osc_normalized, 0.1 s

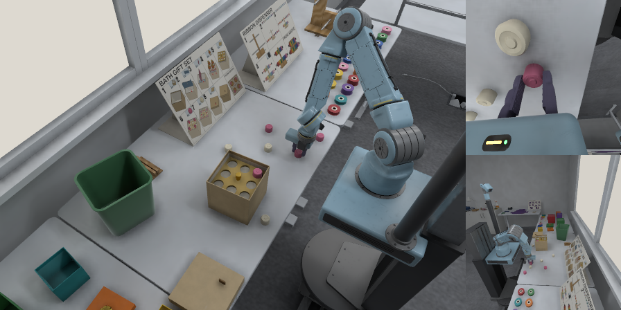R 355 -48 26, 1 0 -100, -100 -1 -1, 30. Base. Camera 101 884 1093, 34 -55 -76, -85 -53 1

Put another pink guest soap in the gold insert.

[-0.003, 0.005, 0.069, 0.000, 0.000, 0.000, 0.99, 0.000, 0.000, 0.000]
